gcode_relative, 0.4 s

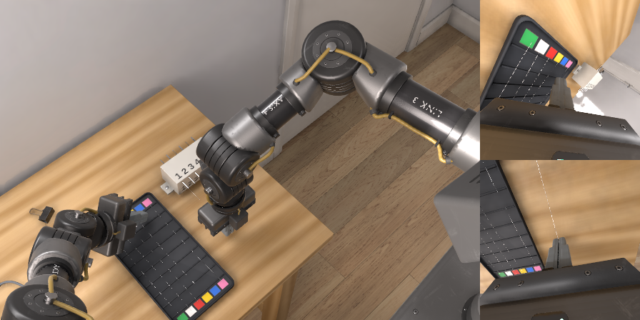R 500 -35 837, 1 0 -100, -6 -100 0, 0. L 647 75 840, 8 -69 -72, 35 -65 67, 0. Camera 118 326 1915, 38 -39 -84, -71 -70 1

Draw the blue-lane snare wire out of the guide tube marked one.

T1 G91 G1 X-10.3 Y0.8 Z-1.7 A0.0 B0.0 C0.0 S0.0
T2 G91 G1 X0.0 Y0.0 Z0.0 A0.0 B0.0 C0.0 S0.3
